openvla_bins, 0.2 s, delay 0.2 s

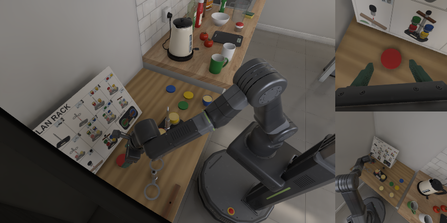R -178 189 740, -49 54 69, 0 -79 62, 81. Camera 757, 2 -62 -78

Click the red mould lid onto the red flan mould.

125 131 131 128 128 128 188
